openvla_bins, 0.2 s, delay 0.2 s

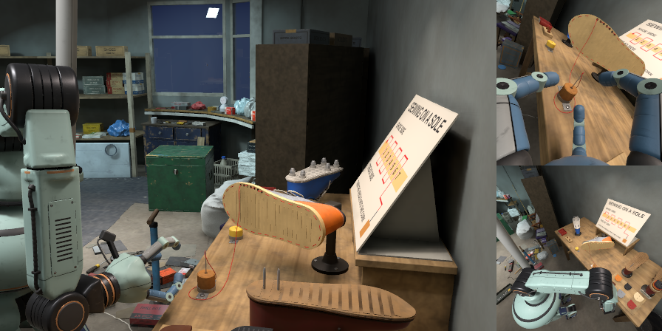R -159 194 913, 59 -17 79, 80 7 -59, 60, tips 0 -38 140, 33 19 140, -32 18 139. Base. Camera 505, 0 -97 -23

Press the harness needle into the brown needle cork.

done
